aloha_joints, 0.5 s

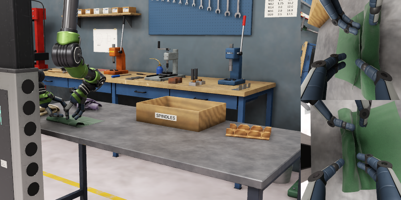R joints -23 -23 96 38 -108 17, 186 -43 43, -7 42 -90, 100 -3 -9, 29, tips 0 -24 146, 12 22 147, -12 22 146. L joints -61 -40 105 11 -49 36, 208 52 48, 62 -44 -65, -72 2 -69, 21, tips 0 19 145, 12 -19 147, -12 -19 147. Torso joints 839. Base. Camera -1076 -1496 458, 79 59 -17, 60 -80 0
[-1.060, -0.697, 1.840, 0.197, -0.860, 0.629, 0.17, 0.000, 0.019, 0.145, 0.012, -0.019, 0.147, -0.012, -0.019, 0.147, -0.402, -0.393, 1.679, 0.664, -1.884, 0.302, 0.23, 0.000, -0.024, 0.146, 0.012, 0.022, 0.147, -0.012, 0.022, 0.146, 0.839, 0.000, 0.000, 0.000]

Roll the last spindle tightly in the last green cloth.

[-1.056, -0.695, 1.834, 0.200, -0.856, 0.623, 0.24, 0.000, 0.028, 0.147, 0.012, -0.019, 0.147, -0.012, -0.019, 0.147, -0.413, -0.416, 1.718, 0.657, -1.865, 0.304, 0.23, 0.000, -0.024, 0.146, 0.012, 0.023, 0.147, -0.012, 0.023, 0.146, 0.839, 0.000, 0.000, 0.000]
